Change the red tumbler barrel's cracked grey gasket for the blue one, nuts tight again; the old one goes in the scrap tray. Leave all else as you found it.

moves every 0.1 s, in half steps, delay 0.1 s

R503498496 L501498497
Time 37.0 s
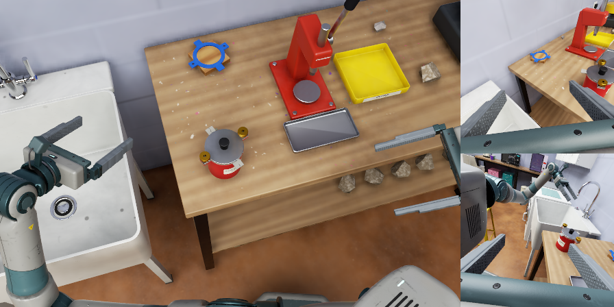C564 R584704333408537488483489598128e687752332 L433715367540549577590495457128e405752269

R503500496
Re500502496 Le502500499
R502500499e501502493 L504498498e505498497
R502500499e501500488 Le507498496
Re501500484 Le511498495
Re501498479 Le513496494
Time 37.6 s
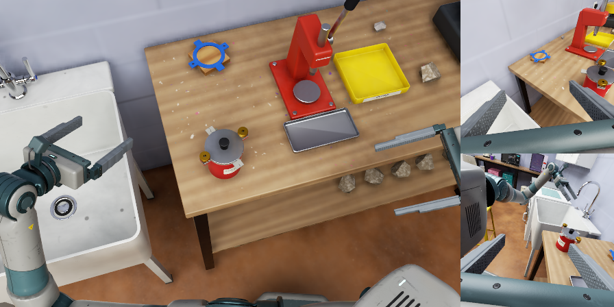C564 R584704333408537488483489598128e687751330 L433715367540549577590495457128e406752268

Re502496477 L501500497e516494492
Re502496472 L501500497e517494489
Re503494470 Le519492489
Re502492468 Le521490488
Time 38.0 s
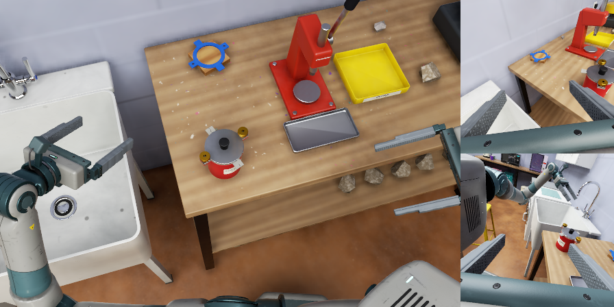C564 R584704333408537488483489598128e688751327 L433715367540549577590495457128e408751267

Re501492466 Le521488488
Re501490466 Le522488487
Re501490466 Le522488487
Re501488466 Le522486487
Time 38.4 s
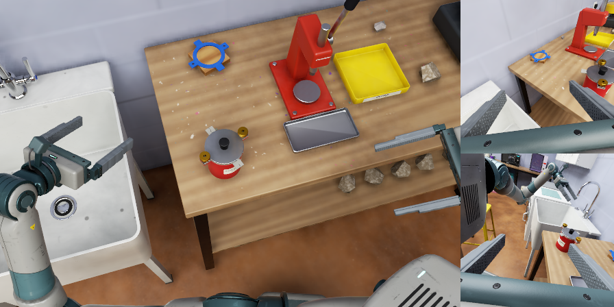C564 R584704333408537488483489598128e688750321 L433715367540549577590495457128e412750265

Re500488469 Le521486488
R503498496e499488471 L503496496e517486489
Re499490476 Le516488492
Re499490480 Le513490494
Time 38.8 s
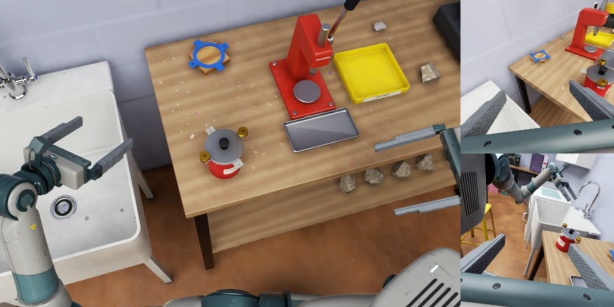C564 R584704333408537488483489598128e688748316 L433715367540549577590495457128e416747263

hold
R501496497
hold
hold
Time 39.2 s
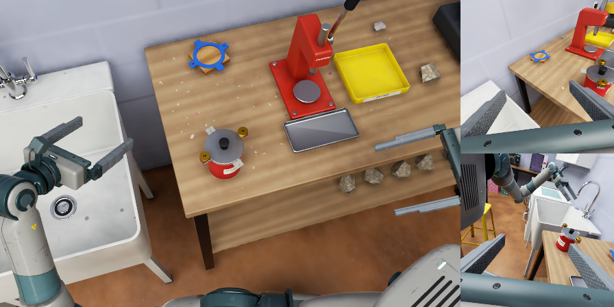C564 R584704333408537488483489598128e688747313 L433715367540549577590495457128e417746262

B499504505
B496515519
R498498496 B492528535
B489536545
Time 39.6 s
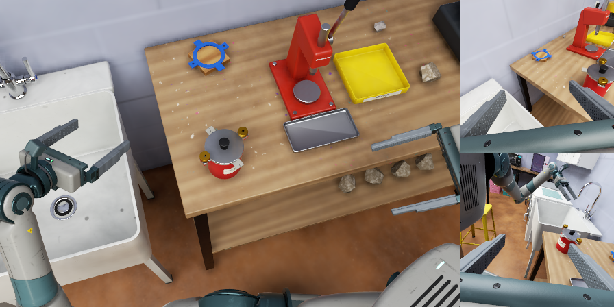C564 R580704333408537486481489597128e684746316 L429714363538550578591495459128e414746257

B489535544
L498498496 B493526532
hold
hold
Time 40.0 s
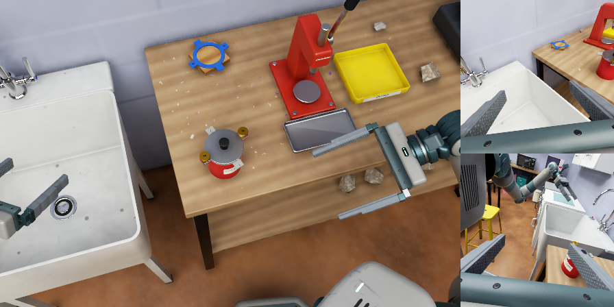C564 R551704329411538475469489594128e659746326 L397716341529549582595494470128e399746235

hold
hold
hold
hold
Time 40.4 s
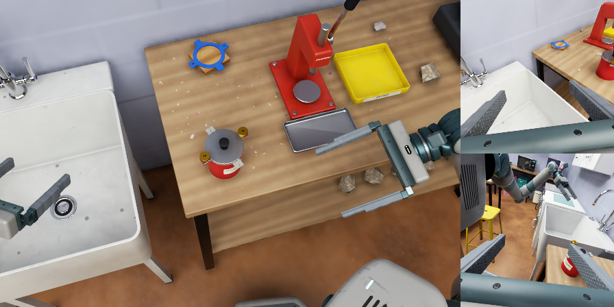C564 R554704331411537475469489594128e659746326 L400714342528550582595495471128e399746235

hold
hold
hold
hold
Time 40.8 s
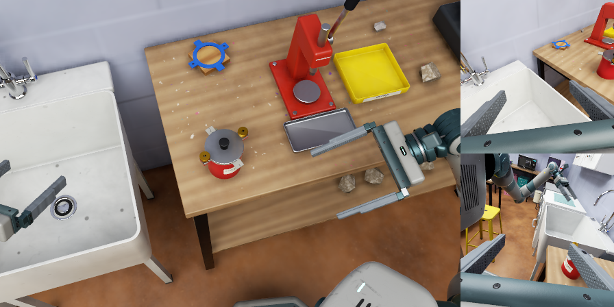C564 R552704330411537475468489594128e659746326 L398715341528549582595495471128e399746235

hold
R498500501496502497485 L506500499
R485508519480510483500 L530508503502504499500
R466518539459524467482 L561520510504508500500
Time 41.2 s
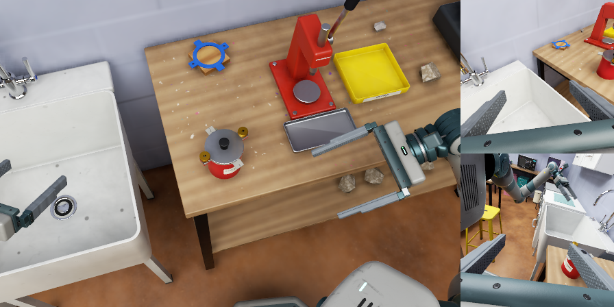C564 R553704330411538475469489594114e659746326 L399715341528549582595495471128e399746235

R448528557437540449500 L594534519506516499500
R440534568424554437485 L616546523508524498500
R440534569418568429500e446400594 L630554523510530497500
R446532567419578426486e430400590 L634556523512534497500
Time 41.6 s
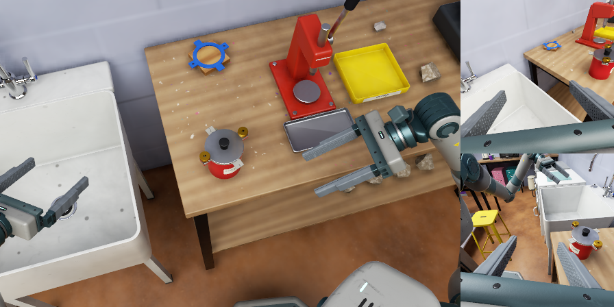C564 R544709340420555477494532595081e652731341 L414721345536547581592496461128e405754236

R449530563425586428500e424400582 L636558522513536496500
R452530561430592430486 L636558522513534494500
R454528560437600431500 L634558523513530494500
R456526560442604432491 L632558524511524495500
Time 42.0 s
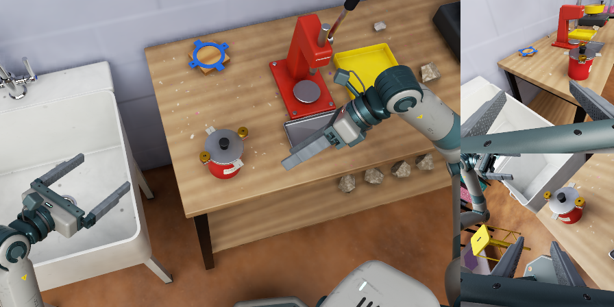C564 R535714350435574481547558566053e643719352 L434730349551541576584497446128e412762238

R456526560450610435500 L633554526511516495500e581566520
R456524560458614438500e408388543 L633550526511508495500
R454524560468618440500e406390535 L635544525511502495500
R453522563476620443500e398372528 L635538525511498495500
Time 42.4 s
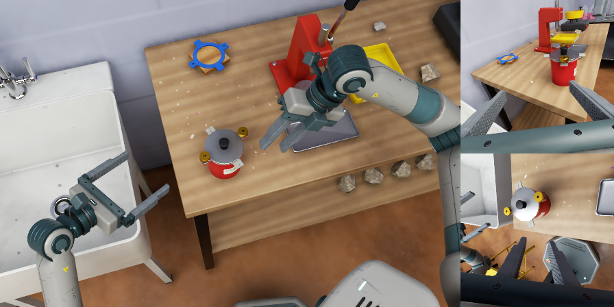C564 R527719360459590487591542503044e627702361 L456740354560534572577498437128e425773241

R449524568484622445500e386380518 L637532524511496495500
R446524571492620448500e377378507 L634528523509498496500
R449520568501606457500e381406498 L618520518507500496500
R455518558506586466500 L593516512
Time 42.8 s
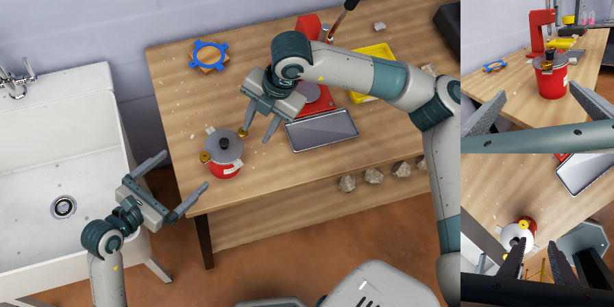C564 R518724372486599495577508437044e609681365 L479747358560528575578499438128e444783243

R470510539506554481500 L557508508504502498500
L530502503
L511500499
hold
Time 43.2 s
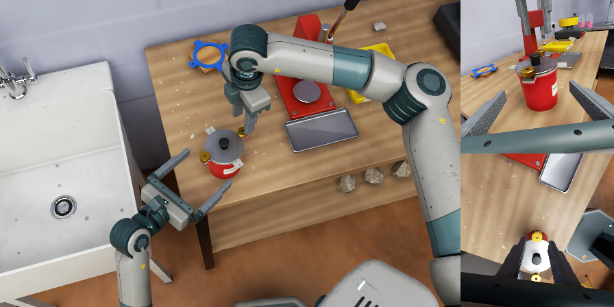C564 R512726380500600499548500412044e594674364 L491749360561526575578500437128e453787245

hold
R501498497500500500500
hold
hold
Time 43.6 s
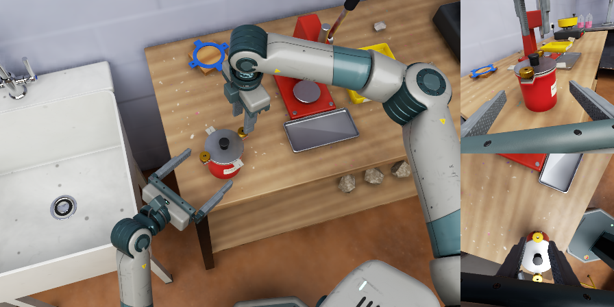C564 R512726380500600500548500412044e594674364 L491749360561525575578500437128e454787245

hold
hold
R505496496 L505496496
hold
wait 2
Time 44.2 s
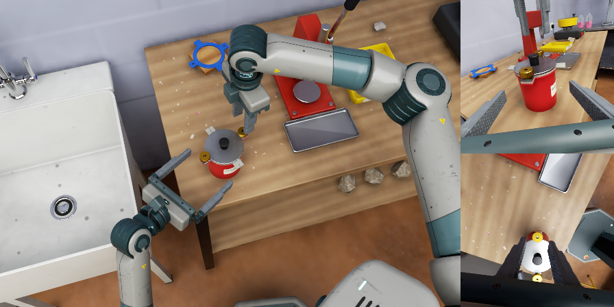C564 R512726379500600500548500412044e594673364 L492749360561526575578500437128e454787245

hold
R504512498500510500500 L521514521
R504526498500518500500 L539528543500498500500
R504538500500524500500 L556536564
R503538501500524500500 L563532569
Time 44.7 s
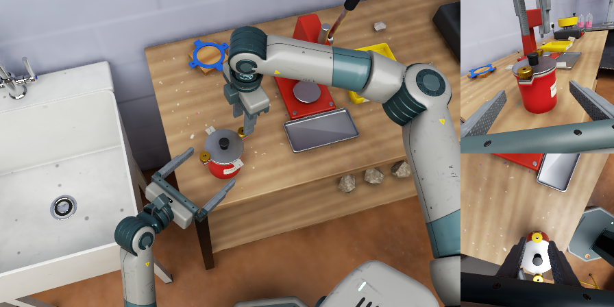C564 R512728379500600500544500410044e595674364 L494751363561525575578500437128e456787247

R503526501500518500500 L559526567
L553520559
L535512539
R503498496
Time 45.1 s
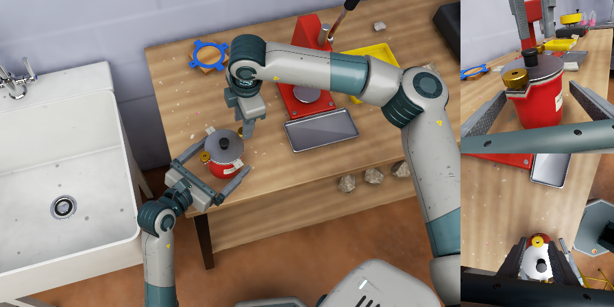C564 R512733380500600500534500406044e595677364 L504756375561525575578500437128e465789255

L506500504
L502498499500500500460
R501498497 L502498499500500500460
L502498499500500500460
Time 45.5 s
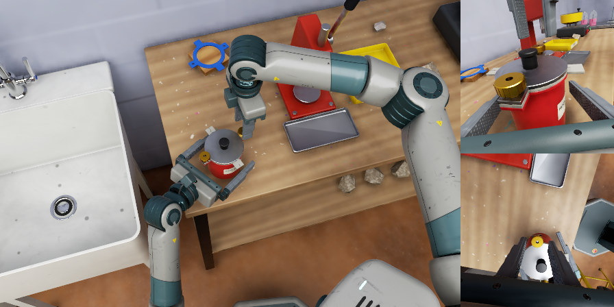C564 R512733380500600500533500406044e595677364 L506757377560525575578500438113e467789257

L503498496501500502460
L503498496500500500490
L503498496500500500490
L503498496500500500490
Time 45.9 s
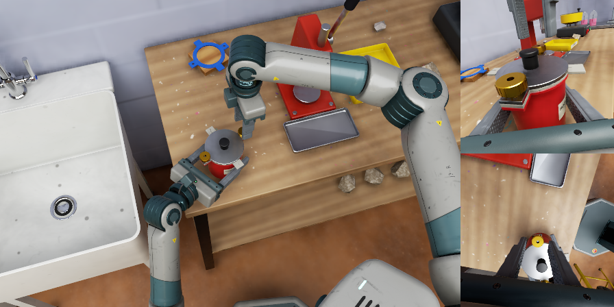C564 R512733380500600500533500406044e595677364 L506757377560525576578500438089e467789257

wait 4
R504508498
R504520498
R505530497500498500500
R503528496
R503520496
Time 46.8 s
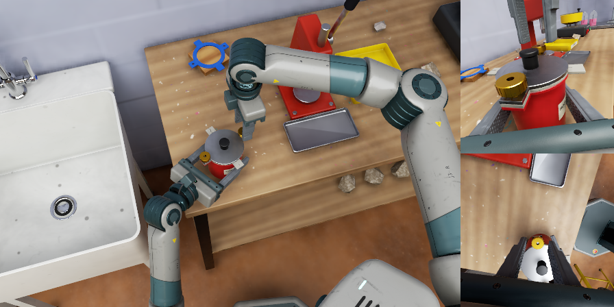C564 R513737380500600500534500406044e595680364 L506757377560525576578500438089e467789257

hold
hold
R504498498501500502460
R504498498501500502460
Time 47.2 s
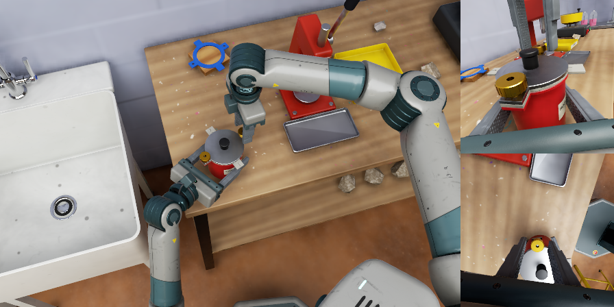C564 R513739380500600500534500406044e596681364 L506757377560525576578500438089e467789257

R504498498500500500461
R502498499
R502498499500492500500
R502498499500454500500
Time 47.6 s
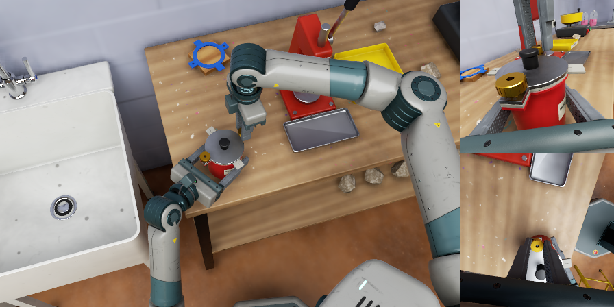C564 R513739379500600500534500406024e596681364 L506757377560525576578500438089e467789257

R502498499500410500500
R502498499500376500500
R502498499500364500500
R502498499500360500500
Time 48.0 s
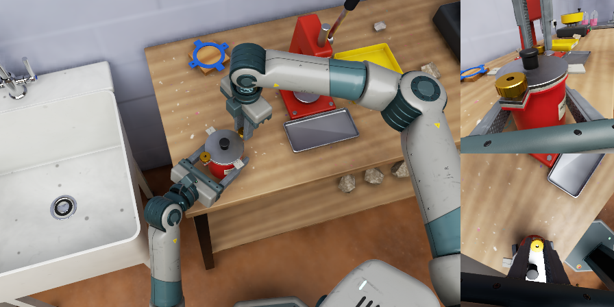C564 R513739380500600500569500428024e596681364 L506757377560525576578500438089e468789257

R504498498500358500500
R504498498500358500500
R504498498500358500500
R504498498500358500500
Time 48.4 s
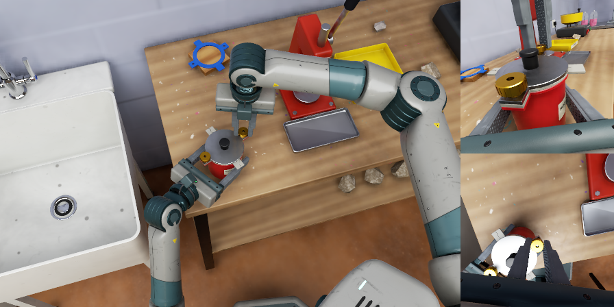C564 R513739380500600500600500503024e596681364 L506757377560525576578500438089e467789257

R504498498500358500500
R504498498500358500500
R504498498500358500500
R504498498500358500500
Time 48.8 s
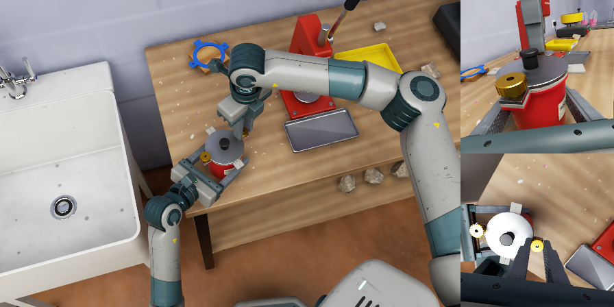C564 R512739380500600500565500576024e595681364 L506757377560525576578500438089e467789257

R506498499500358500500
R506498499500358500500
R504498500500358500500
R504498500500358500500
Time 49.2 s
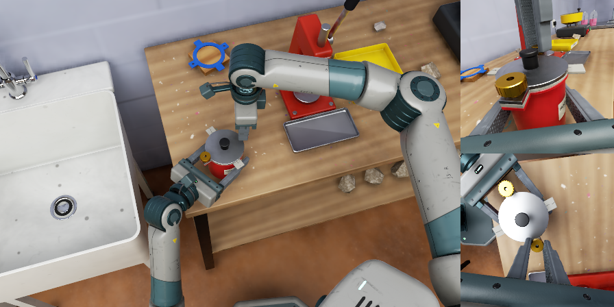C564 R512739379500600500487500599024e596681364 L506757377560526576578500438089e467789257

R504498500500358500500
R504498500500358500500
R504500500502358499500
R504500500502358499500
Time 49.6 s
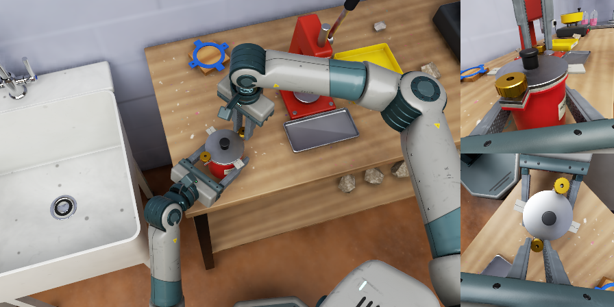C564 R512739379500600500418500557024e596681364 L506757377560526576578500438089e467789257

R504500503502358499500
R504500503500358500500
R504500503500358500500
R503500501502358499500
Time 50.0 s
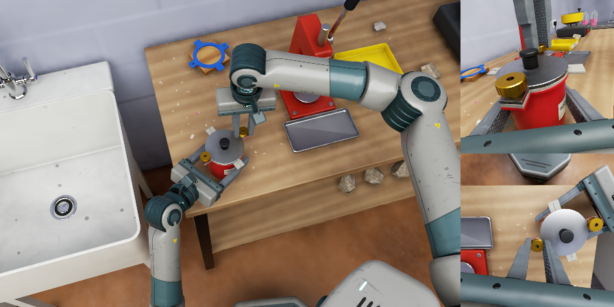C564 R513739379500600500403500477024e596681364 L506757377560526576578500438089e468789257

R503500501502366499500
R503500501502404499500
hold
hold
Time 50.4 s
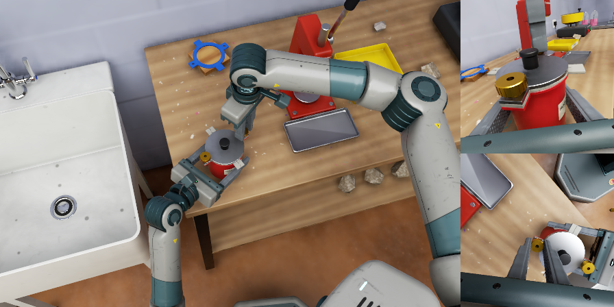C564 R513739379500600500446500416024e596681364 L506757377560525576579500438089e468789257

hold
hold
hold
R501500502502500499513
hold
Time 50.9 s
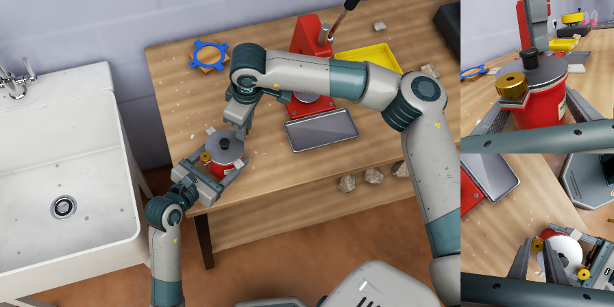C564 R513739379500600500453500412024e596681364 L506757377560525576579500438089e468789257

hold
hold
R502496495501526502500
R503498496501570502500
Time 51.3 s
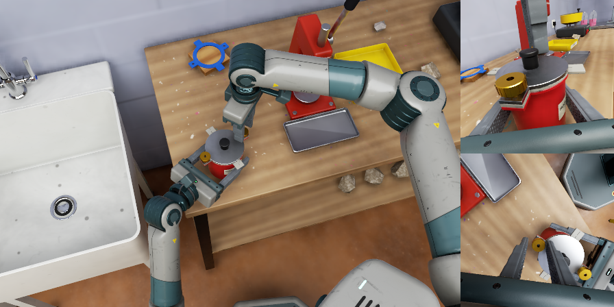C564 R513739380501600500453500412037e595681364 L506757377560525576578500438089e467789257

R503498496501610502500
R502498499500632500500
R501498497498640501500
R501498497498642501500
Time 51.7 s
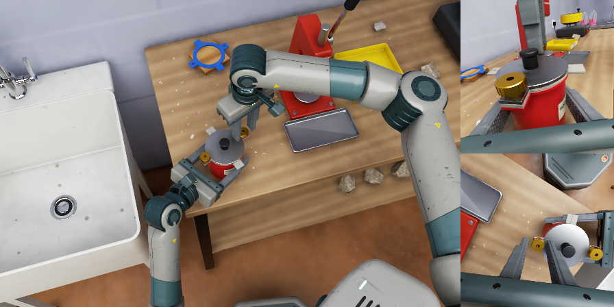C564 R513739380500600501415500447037e596681364 L506757377560525576578500438089e467789257

R503498496500642500500
R504498498500642500500
R502498499500642500500
R502498499501642502500
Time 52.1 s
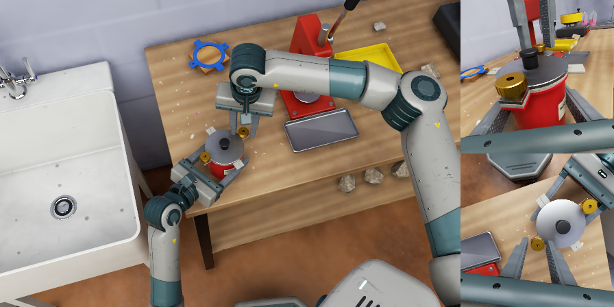C564 R513739380500600500404500528037e596680364 L506757377561525575578500437089e467789257

R501498497501642502500
R501498497500642500500
R501498497500642500500
R501498497500642500500
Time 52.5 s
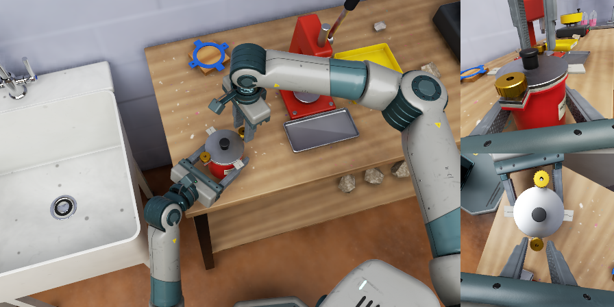C564 R513739380500600500456500590037e596680364 L506757377560525576578500438089e467789257

R501498497500642500500e500510500
R504498498501642502500 Le505500506
R504498498501642502500
R504498498500642500500
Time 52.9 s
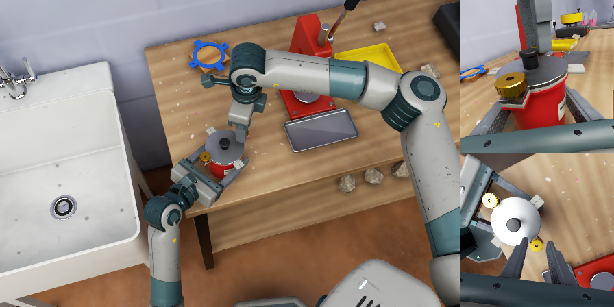C564 R513739380500600500538500593037e596681364 L506757377561525576578500438089e468789257

R501498497500642500500 L502498499
R501498497500642500500
R501498497500642500500
R502498499500642500500
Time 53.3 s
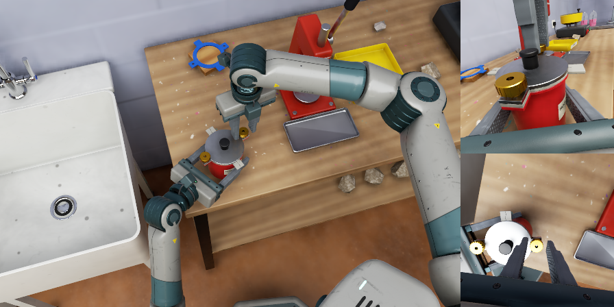C564 R513739380500600500597500524037e596681364 L506757377560525576578500438089e468790257

R502498499500642500500
R501498497500640500500
R503498496500640500500
R503498496500642500500
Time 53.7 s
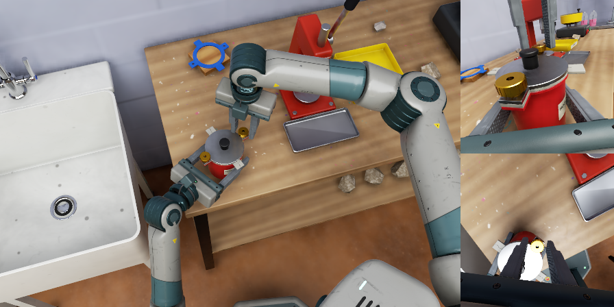C564 R513739380500600500588500453037e596681364 L506757377560525576578500438089e468790257

R504498498500618500500
R502498499500572500500
R502498499500532500500
hold
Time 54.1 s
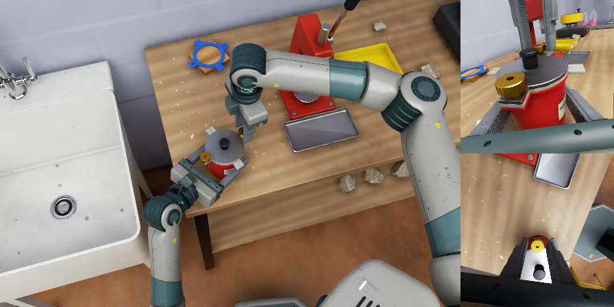C564 R513739380500600500538500407037e596681364 L506757377560525576578500438089e468790257

R501498497500502500463
hold
hold
R502498499
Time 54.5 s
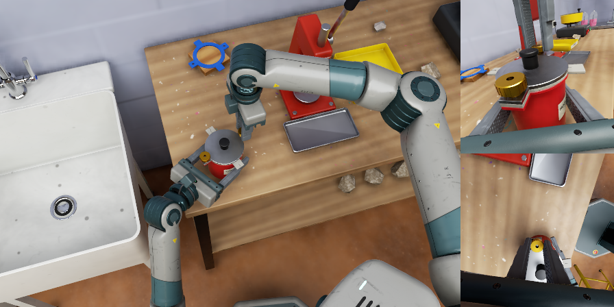C564 R513739379500600500534500406025e596681364 L506757377560525576578500438089e468790257

R502498499500474500500
R502498499500430500500
R502498499500390500500
R502498499500368500500
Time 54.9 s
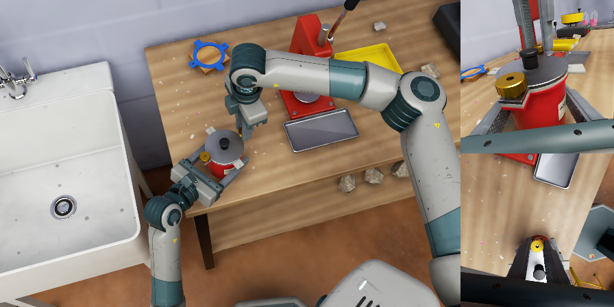C564 R513739380500600500555500416025e596681364 L506757377560525576578500438089e468790257

R502498499500362500500
R504498498500360500500
R504498498500358500500
R504498498500358500500
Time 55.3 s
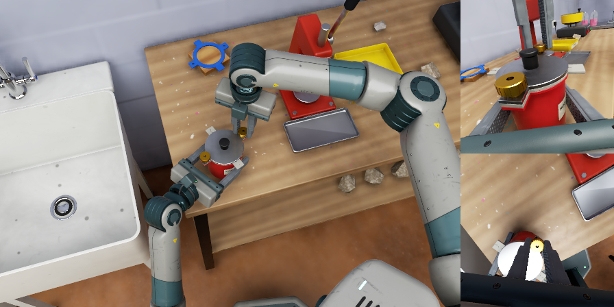C564 R513739380500600500596500471025e596681364 L506757377560525576578500438089e468790257

R504498498500358500500
R504498498500358500500
R504498498500358500500
R504498498500358500500
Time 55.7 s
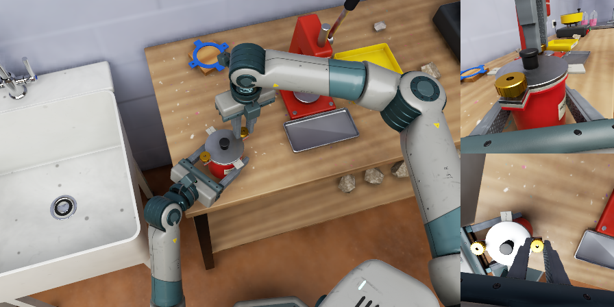C564 R512739380500600500579500561025e596681364 L506757377560525576578500438089e468790257

R504498498500358500500
R504498498500358500500
R504498500500358500500
R506498499500358500500
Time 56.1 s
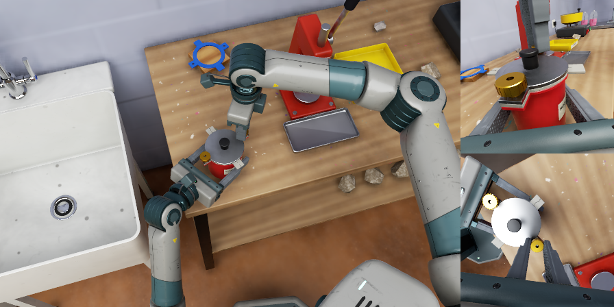C564 R512739379500600500518500598025e596681364 L506757377560525576578500438089e468790257

R504498500500358500500
R504498500502358499500
R504498500502358499500 L501498497500500500500
R504498500502358499500
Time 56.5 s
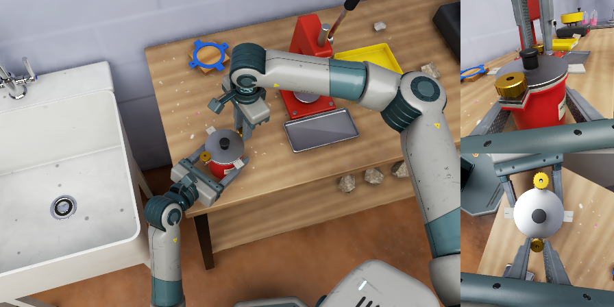C564 R512739379500600500439500579025e596681364 L506757377560526576578500438089e468790258

R504500500502358499500
R504500500502358499500
R503500501502358499500
R503500501502358499500
